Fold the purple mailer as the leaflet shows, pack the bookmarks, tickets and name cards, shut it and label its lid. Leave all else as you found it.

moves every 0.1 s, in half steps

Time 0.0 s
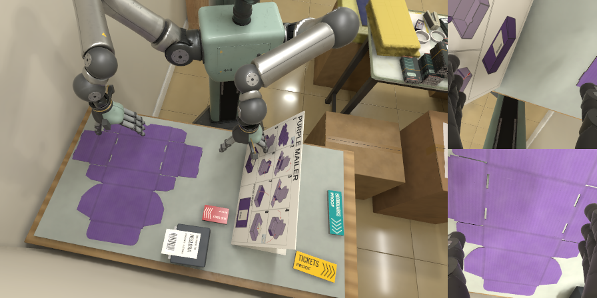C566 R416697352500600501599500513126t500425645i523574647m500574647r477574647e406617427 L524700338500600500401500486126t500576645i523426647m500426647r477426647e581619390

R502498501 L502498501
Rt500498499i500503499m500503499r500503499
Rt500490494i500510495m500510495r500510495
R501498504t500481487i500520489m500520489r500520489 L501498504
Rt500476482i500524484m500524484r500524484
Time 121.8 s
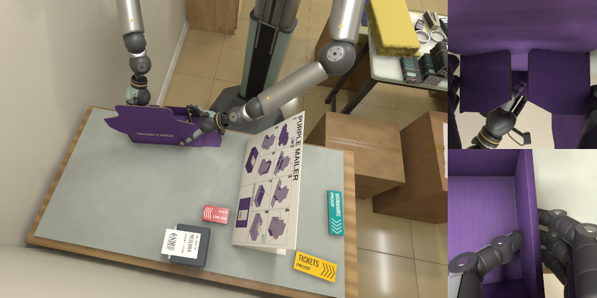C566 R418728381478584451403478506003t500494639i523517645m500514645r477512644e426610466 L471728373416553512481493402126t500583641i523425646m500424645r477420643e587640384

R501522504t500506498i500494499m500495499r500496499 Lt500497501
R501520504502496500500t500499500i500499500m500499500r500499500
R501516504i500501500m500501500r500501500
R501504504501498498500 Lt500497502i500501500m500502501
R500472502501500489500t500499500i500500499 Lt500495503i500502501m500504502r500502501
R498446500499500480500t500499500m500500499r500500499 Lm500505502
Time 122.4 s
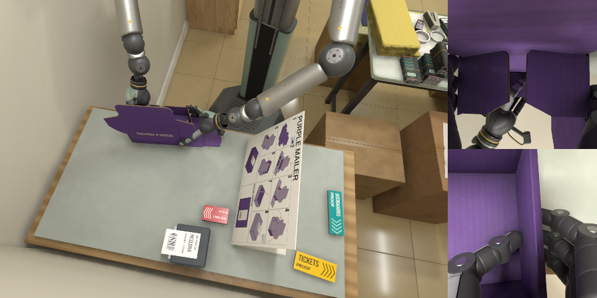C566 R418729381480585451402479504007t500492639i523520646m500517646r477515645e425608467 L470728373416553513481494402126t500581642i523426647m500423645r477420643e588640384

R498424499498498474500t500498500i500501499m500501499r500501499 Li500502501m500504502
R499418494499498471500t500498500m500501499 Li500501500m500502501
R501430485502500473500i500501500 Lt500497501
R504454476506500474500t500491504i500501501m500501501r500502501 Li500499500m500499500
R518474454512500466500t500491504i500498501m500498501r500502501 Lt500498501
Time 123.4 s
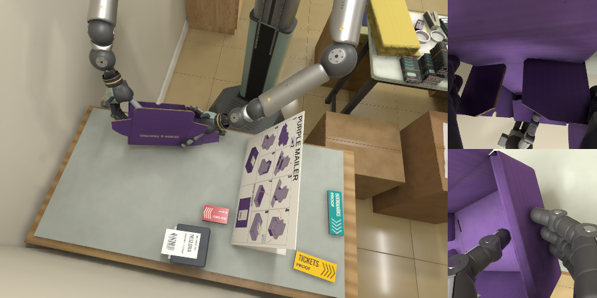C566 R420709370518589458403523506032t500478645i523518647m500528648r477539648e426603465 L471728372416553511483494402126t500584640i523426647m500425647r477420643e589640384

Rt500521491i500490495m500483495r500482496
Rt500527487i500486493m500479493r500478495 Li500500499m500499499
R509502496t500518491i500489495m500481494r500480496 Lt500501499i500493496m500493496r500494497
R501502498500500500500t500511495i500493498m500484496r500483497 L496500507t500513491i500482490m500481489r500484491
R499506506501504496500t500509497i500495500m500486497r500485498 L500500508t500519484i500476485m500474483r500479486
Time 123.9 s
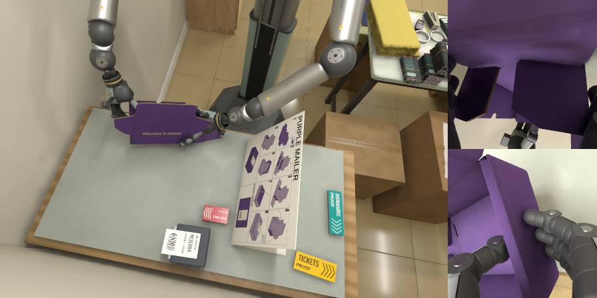C566 R421709369519589458403523506015t500488641i523510643m500521646r477532646e426603464 L471728373416553512482494402126t500585639i523420644m500419643r477414641e589640384

R498514515502508491500t500509497i500497500m500488497 L504500509t500519484i500476484
R494524524501512485500t500510496 L508498506t500515485i500481485r500491492
R493532531500516482500t500512496r500488498 L507498504t500509492i500487489m500495496
R495540538501520477500i500497499r500492498 L505498505t500503497i500497496
R497540540500520475500i500496499m500492498r500494499 L503498505t500501499i500503502
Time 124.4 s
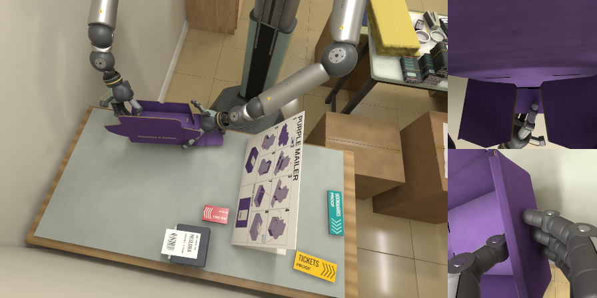C566 R420716375526586456409536518013t500487643i523510644m500518645r477527646e424610469 L472728374416553513481494402126t500603625i523393625m500398629r477399630e589640384

R499538537499518478500t500512495m500491498
R503532530498514482500 L501498504
R504524526501510485500 L499498504
R504514517500506490500 L499498502
R502506508499504496500 L500498502
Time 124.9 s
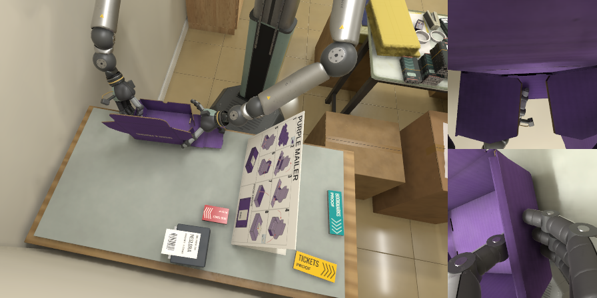C566 R420724382533582453418550528013t500487643i523510645m500518646r477527646e422618476 L471728375416553513481493402126t500602625i523398629m500398629r477399630e589640384

R503504503 L500498502
hold
Rt500513495i500495499r500493499
hold
Rr500493498
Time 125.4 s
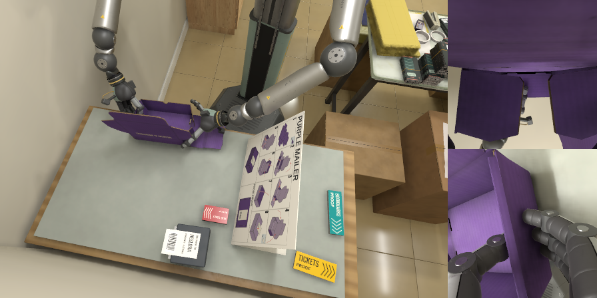C566 R420726383533581452418550528013t500487644i523509645m500518646r477527647e422619476 L471728375416553513481493402126t500602625i523398629m500398629r477399630e589640384

Rt500513494m500490497r500492498
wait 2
Rt500512495i500496499m500491498r500494499
Rm500492498
Rt500511495
hold
Rt500510496i500497499r500495499
R504498501500500502500t500508496i500498499m500493498r500496499 L504498499
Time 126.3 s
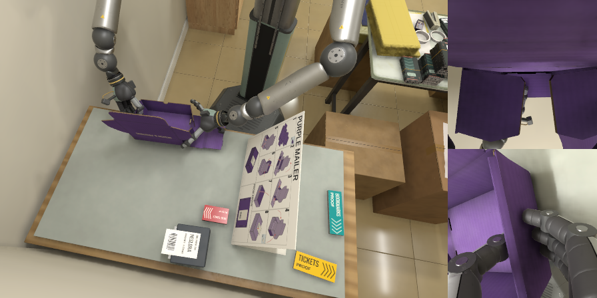C566 R420726383533581452418550528013t500487644i523509645m500518647r477527647e422619476 L471728375416553513481493402126t500602625i523398629m500398629r477399630e589640384

R506498501499500506500t500507497m500494498 L507496494500504500500
R508500500499500511500i500499500r500497499 L508496490500506500500
R509500502499500513500t500506497m500495498 L508498490500506500500
R507498502500500510500t500506498m500495499r500498499 L506498492
Ri500499500
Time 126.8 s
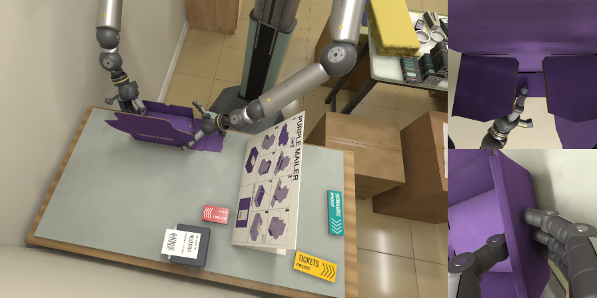C566 R421726383526584452414543528014t500486644i523510645m500518647r477526646e421616477 L472728372417553516477494403126t500602625i523398629m500398629r477399630e588639383

Rr500499500
hold
Rt500506498
L502498500t500497504i500504503m500504503r500504503
L501500494500502500500t500493506i500508505m500508505r500508505
L499500494t500490509i500511507m500511507r500511507
L497500497t500488510i500512508m500512508r500512508
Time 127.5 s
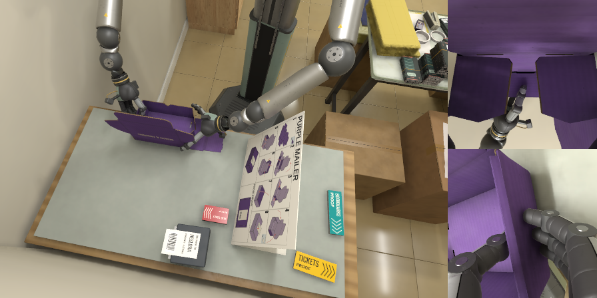C566 R421726383526584452414542528014t500486644i523510646m500518647r477527647e421616477 L472728371417553517476494403126t500599628i523403632m500403632r477404633e587639383

Lt500488509i500511507m500512507r500511507
L500498502t500488509i500510507m500510507r500510507
L500498502t500499500i500510506m500509506r500501500
Li500511506m500510506
Li500506503m500503501
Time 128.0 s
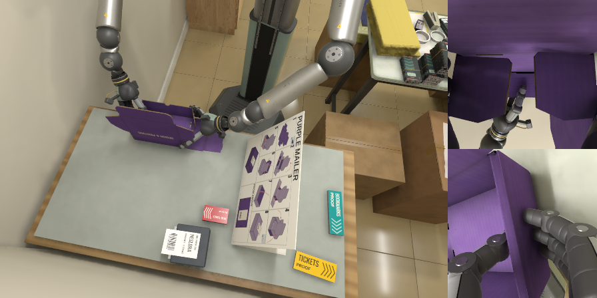C566 R421726383525584452414542528014t500487644i523510646m500518647r477527647e421616477 L471728371417553517476494403126t500589636i523420643m500418642r477412638e587639384

Li500504503m500501500
L502498500500500500500t500502499i500503502
Li500499499
Lt500496503i500502500m500504502r500503502
L502498501t500488506i500505501m500507503r500506503
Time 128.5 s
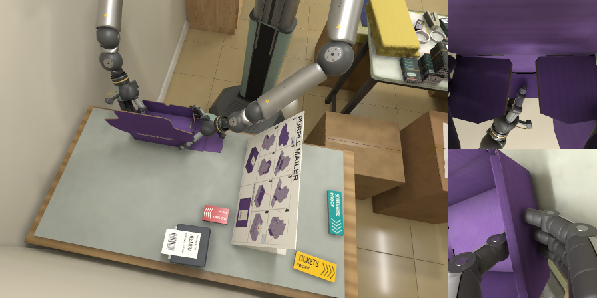C566 R421726383526584452414542528014t500487644i523510646m500518647r477527647e421616477 L471728371417553517476494403126t500592634i523423645m500417641r477413638e586639384

Lt500484508i500509503m500510504r500508504
L502498501
Lt500490506i500510504m500511505r500508504
Lt500491505
Lm500511505
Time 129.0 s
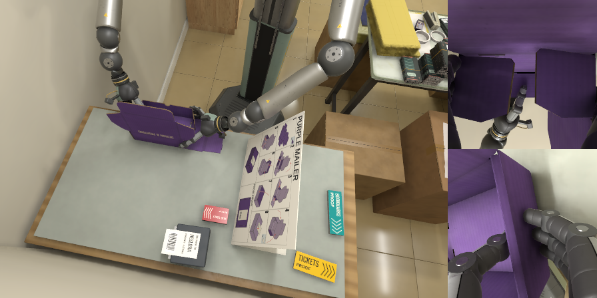C566 R421726383525584452414542528014t500487644i523510646m500518647r477527647e421616477 L472728371417553518475494403126t500585639i523428647m500421643r477417640e587639383

Lt500489506m500512505r500507504
Li500509503
hold
Ri500498499r500499500 Lt500488505i500511503m500510504r500507503
Rt500504498 Lt500488506i500511503m500511505r500505503
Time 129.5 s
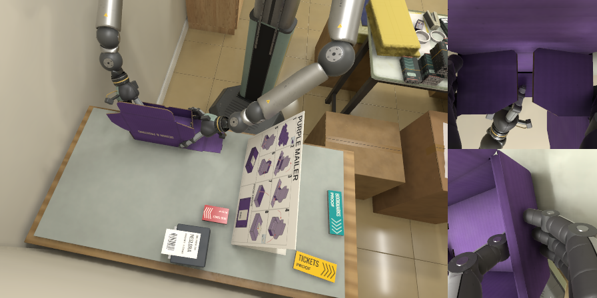C566 R421726383525584452414542528013t500488644i523510646m500518647r477527647e421616477 L472728371417553517476494403126t500583640i523429647m500423645r477423644e587639383

Lt500486506i500513502m500514505r500507503
Rm500494498 Lt500485507i500514502m500516505r500508504
Lt500483507m500517504r500510504
Lt500484507i500507501
Rt500505498i500497499 Lt500486506i500506500m500514504r500508503
R506498507t500510495i500495498m500491497r500496499 L499500511t500489505i500504501m500512504r500507503
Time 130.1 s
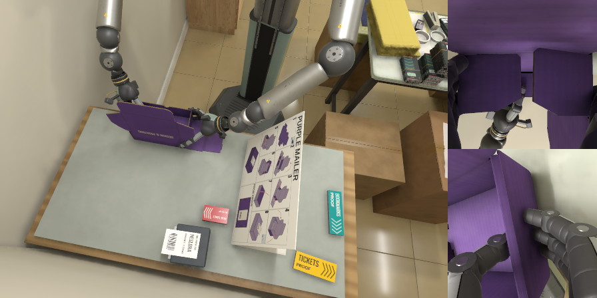C566 R421726383525584452414542528013t500488644i523510645m500518647r477527647e421616477 L472728371417553517476494403126t500583640i523434647m500424645r477424645e587639383

R505498513498498500500t500514493i500493497m500489496r500494499 L500500518500498500500t500492504i500502501m500510504r500505503
R504498516 L500500525t500494503i500501500m500508503r500504502
R506498517500496500500i500492497m500488496r500494499 L500500525500496500500
L500500518t500492504m500510503r500506502
R505498505 Lt500489505i500504501m500512504r500508503
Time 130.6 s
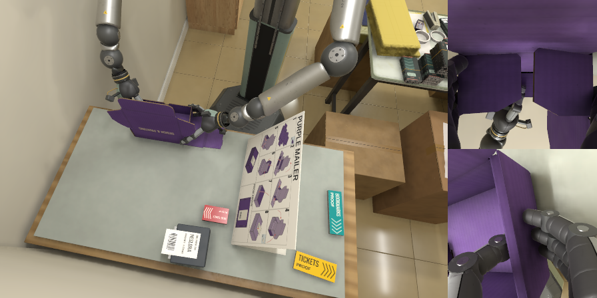C566 R421726386525584452413542527010t500489643i523509645m500517646r477525646e419615479 L472728375417554516477494403126t500584640i523434647m500424645r477424645e589640383

L499500504t500491505i500503501m500510504r500507503
Lt500492504i500502501m500509503r500505502
Rt500514493i500492497r500494499 Lt500493504i500501501m500508503
Rt500522487i500487495m500484493r500489497 Lr500504501
Rt500524486i500486494m500482493r500488497 Lt500494503m500507502r500503501
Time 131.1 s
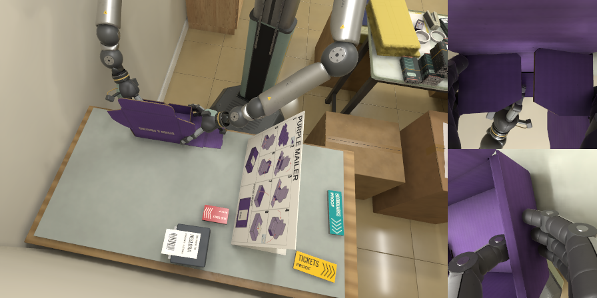C566 R420726386525584452413541527009t500490643i523509645m500516646r477524646e419615479 L472728375417554516477494403126t500585640i523434647m500424645r477424645e589640383

R507498502493494506500
R509498502487488515500 Lt500494503i500500499r500502501
R505504503489486531500i500485494 Li500499499m500506502r500502501
R503508503493486547500r500492498 Lm500507503
R505512503498490552500i500484493r500495499 Li500501500m500508503
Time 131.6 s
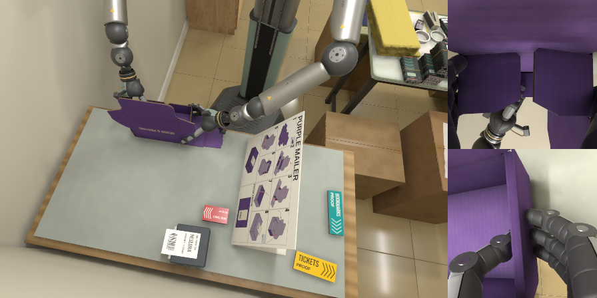C566 R420727386506585448403517516004t500491642i523511646m500514646r477517645e418613480 L472728375417554515478494403126t500585640i523434646m500424645r477424645e589640383

R505516503504496550500i500482492r500499500 Lr500503502
R505518503507498546500i500480490m500486494 Li500501501
R505520503509498543500t500520489m500487495r500494498e531500449 Lr500504502
R503522503509498535500 Lm500507502
R503524503508498525500t500520489i500482493 Lr500504501
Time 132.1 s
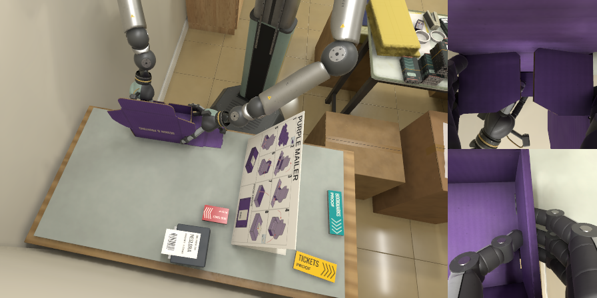C566 R421727386474584452403480516002t500494640i523515647m500514646r477514644e423610471 L472728375417553515478494403126t500585640i523434647m500424645r477424645e589640384

R501522504506498515500 Lr500503501
hold
Lm500507503
hold
Lr500504502
Lt500493504i500501500
Rt500516491r500497498
R497520505505494503500t500512495i500482494m500489496r500500499
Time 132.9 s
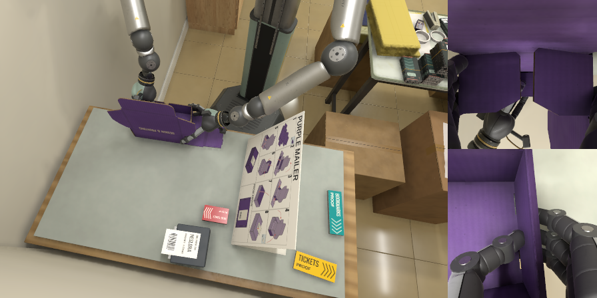C566 R421728386470583453405475516002t500495640i523517647m500515646r477514644e424610468 L472728375417553515478494403126t500585640i523434647m500424645r477424645e589640384

R497520503506494507500t500508497i500485495m500491497r500502500
R497520503507496511500t500505499i500486496m500492498r500504501 Lt500494503m500506502r500503501
R497520503505496513500t500504499i500486496m500493497r500504501
R497520503505496511500t500503500i500487496m500493498r500504501
R497520503504498509500t500502500i500487496m500494498r500503501 Lm500507502
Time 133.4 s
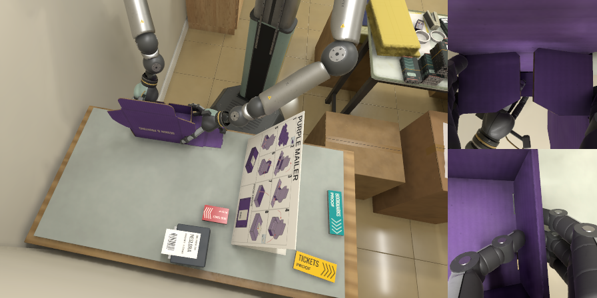C566 R421728386464581454407466514003t500495640i523519648m500516646r477518644e427611465 L472728375417553515478494403126t500585640i523434647m500424645r477424645e589640384

R497520503504498507500t500501501 Lt500491504i500502500m500509503r500505502
Rr500502501 Lt500488506i500504501m500511504r500507503
Rt500500501 Lt500491504i500503501m500509503r500506502
Ri500487496m500494498 Lt500492504i500502501m500508503r500505502
Rt500499502i500488497m500495499r500501500 Lt500493504m500507503
Rt500498502i500489497m500496499r500502500 Lr500504502
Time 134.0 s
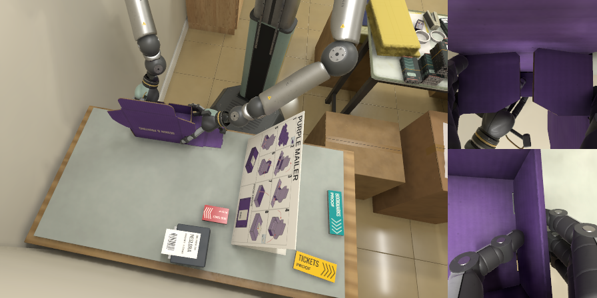C566 R421729386461580455408463514005t500493641i523519648m500516646r477521646e428612464 L472728375417553515478494403126t500584640i523434647m500424645r477424645e589640384

Rt500498502i500490498m500498500 Lm500508503
Rt500498502i500491498r500503501 Lt500490505i500504501m500511504r500507503
Ri500492498m500499500 Lr500508503
Rt500499501i500493498
Lt500491504m500510503
Rr500501500
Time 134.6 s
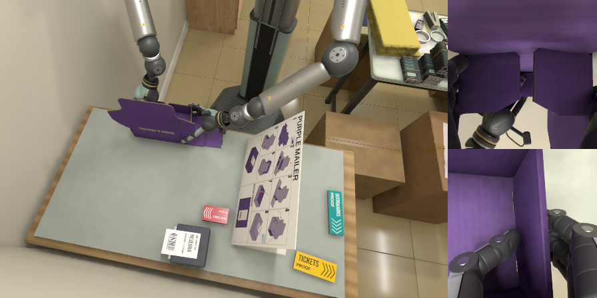C566 R421730386462581455408463513008t500490643i523518648m500515646r477524646e428612464 L472728375417553515478494403126t500584640i523435647m500424645r477424645e589640383

R500506502
Rt500499500m500501500
Lt500492504i500502500m500508502r500506502
Ri500494499m500499500 Lt500493504m500507503r500505502
Li500501500m500507502r500504501
Lt500494503m500506502r500503501
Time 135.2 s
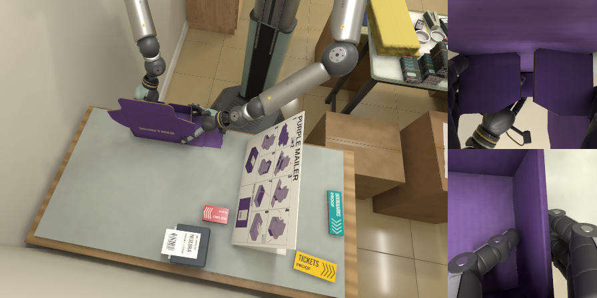C566 R421731386462581455408463513009t500488643i523518648m500515647r477525646e428613464 L472728375417554515478494403126t500585640i523435647m500424645r477424645e589640383

Li500499500r500502501
R500498502 Lt500495503
hold
hold
hold
R500498502
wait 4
Ri500497499 Lm500506502
Rt500501500i500499500 Lr500502501
Rt500499500i500501500m500501500
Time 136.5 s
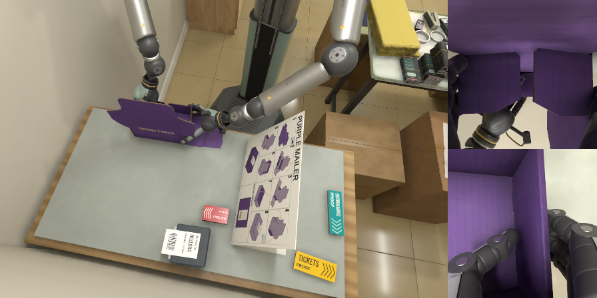C566 R421730386462581455408463513009t500488644i523518649m500515647r477525646e428612464 L472728375417554515478494403126t500585640i523434647m500424644r477423645e589640383

Rr500501500
Rt500498500i500501500m500502500r500502500
Rt500498500i500501500m500502500r500503500
Rt500496500i500503499m500503500r500503500
Rt500496500
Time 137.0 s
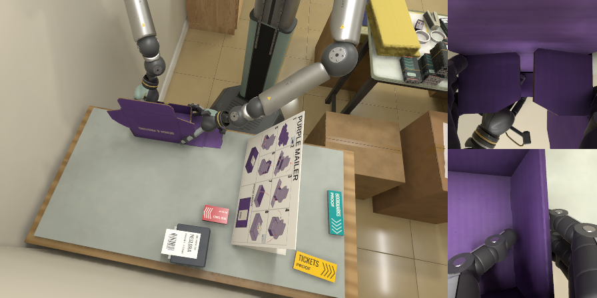C566 R421730386462581455408463513015t500485644i523520649m500517647r477527647e428612464 L472728375417554515478494403126t500585640i523434647m500424644r477423645e589640383

Rm500502500r500499500
Rt500498500i500501500
Rr500497500
Rr500497500
Rr500497500
Rr500497500
Rt500501500r500497500
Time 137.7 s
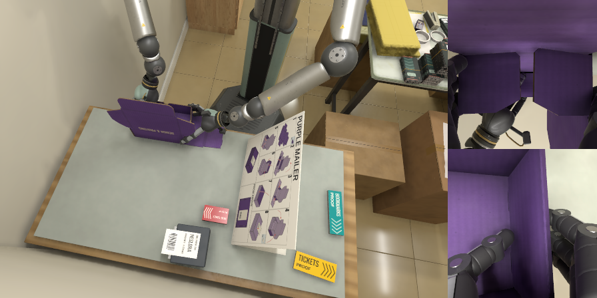C566 R421730386462581455408463513020t500482644i523522648m500519647r477523646e428612464 L472728375417554515478494403126t500585640i523434647m500424644r477423645e589640383

Rr500497500
Rr500497500
Rt500501500
Rt500502500
R497500505r500499500
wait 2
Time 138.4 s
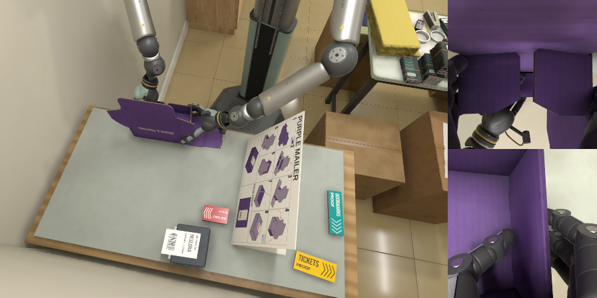C566 R420730386462581455408463513019t500483644i523522648m500519647r477520646e428612464 L472728375417554515478494403126t500585640i523434647m500424644r477423645e589640383

hold
hold
R500498502 L502500500 B500499501
R502498500 L504500499500502500500 B499497501
Rt500502499 L503500497 B499495502
R502498500500502500500 L503500497 B499494503
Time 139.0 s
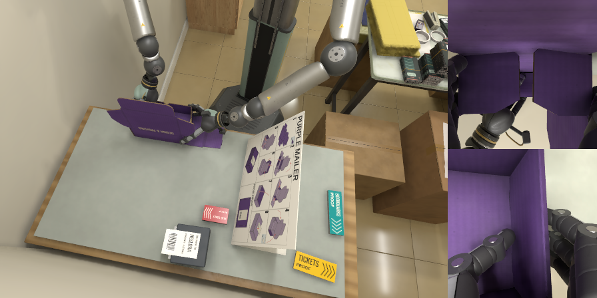C566 R420730386462581455408463512018t500483644i523522648m500519647r477520646e427612465 L472728375417553516478493403126t500585640i523434647m500424644r477423645e589640384

R504498499 L503500497500502500500 B498493504
R505500497500502500500 L505500495 B497492504
R508498498 L507500494500502500500 B498491504
R508498498500502502500 L509500494 B498490505
R507498496t500501500 L508500492500502500500 B497489506
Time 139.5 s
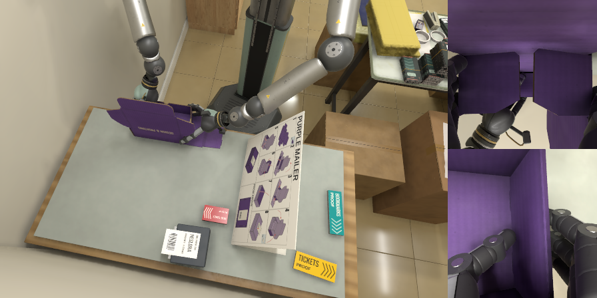C566 R420730386461581456408463512018t500484643i523522648m500519647r477520646e426613464 L472728375417553516478494403126t500585640i523434647m500424644r477423645e587639388

R507500496500504500500 L508500490500504500500 B496488506
R508498498 L510500489t500495502 B497487506
R509498496500502500500 L510500489500502500500 B497486507
R509498494500504500500 L510500489500504498500 B496486508
R509500494 L509500487r500503501 B496485508
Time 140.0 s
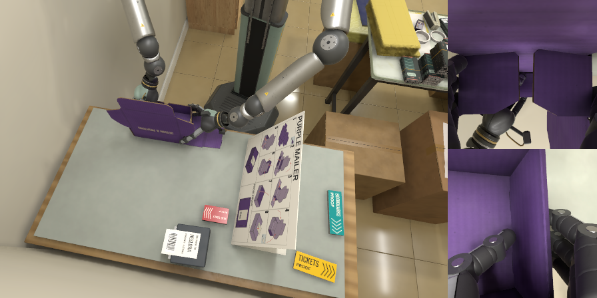C566 R420730386461581456408463513018t500484644i523522648m500519647r477520646e424614464 L472728375417554516477494403126t500584640i523434647m500424644r477423645e584638394

R511498495500502500500 L512500489500502500500t500495503i500502501m500507503r500504502 B496484508
R511498495500504500500 L512500489500504500500i500503501 B496484508
R511498493 L509500487t500494503 B496484508
R511498493500504500500 L509500487500502500500t500494503r500503501 B496484508
R511500493 L509500487500504500500i500501500m500506502 B496484508
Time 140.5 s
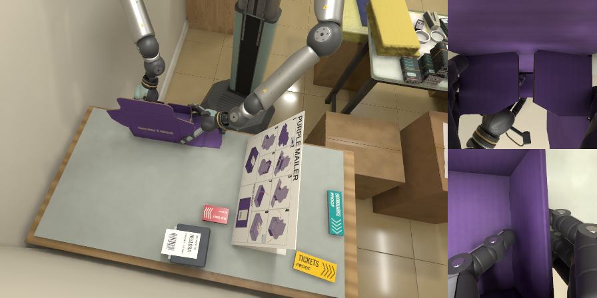C566 R420730386461581456408463513018t500484644i523522648m500519647r477520646e421615464 L472728375417554516477494403126t500584640i523435647m500424645r477424645e580638400

R509500496500504500500 L509500487498504500500 B496484508
R509498496 L509500487t500495503 B496484507
R511498493500504500500 L509500487500502500500 B496485507
R509498496 L510498489500504500500m500505502 B496485508
R509498496500502500500 L508500490r500502501 B496486508
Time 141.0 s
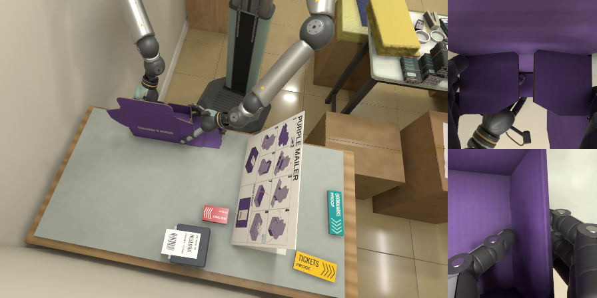C566 R420730386462581456408463513018t500484644i523522648m500519647r477520646e419617465 L472728375417554516477494403126t500585640i523435647m500424645r477424645e575637407

R509498496500502500500 L508500490500502500500t500495502i500499500m500505502 B496486507
R507498496500504500500 L508500492500502500500i500501500r500501501 B497487506
R507500496 L506500492500502500500t500496502i500500501 B497488506
R507500496 L507500494500502500500i500501500r500502501 B497489505
R507498496500502500500 L507500494498502500500r500503501 B497490505
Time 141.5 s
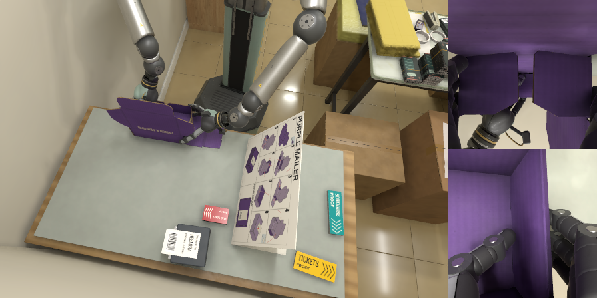C566 R420730387462581456408463513018t500484644i523522648m500519647r477520646e417618465 L472728375417554516477494403126t500584640i523435647m500424645r477423645e571637413

R506498499 L505500497 B498491505
R504498501500502500500 L503500497500502500500 B498493504
R504498499 L503500497r500501500 B499494503
R504500499 L503498497i500499500 B499495502
Rt500500499 B499496502
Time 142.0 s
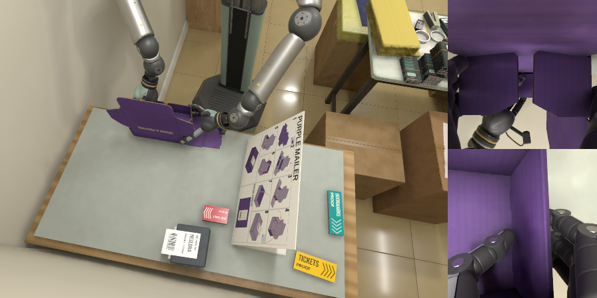C566 R420731387462581456408463513018t500484644i523522648m500519647r477520646e416619465 L472728375417554516477494403126t500584640i523435647m500424645r477423645e568637416

Lr500502501 B499497501
R500498502 L500498502t500495503i500501501m500506503r500504502
hold
Rt500501500
Lt500493503i500503500m500508502r500505502
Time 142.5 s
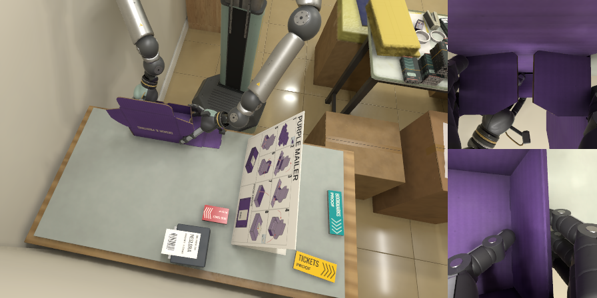C566 R420731387462581456408463513019t500483643i523522648m500519647r477520646e416619465 L472728375417554516477494403126t500584640i523434648m500424645r477423645e567637416

R500498502 Lt500491504i500505501m500509503r500507503
Rt500501501
Lt500492504i500503501m500508503
Lt500494503i500501500m500507502r500506502
Lm500506502r500505502
Lt500495502i500499499m500505501r500503501
Rt500502500i500498500m500499500r500498500 L500498502500500500500t500496502i500499500m500505502r500502501
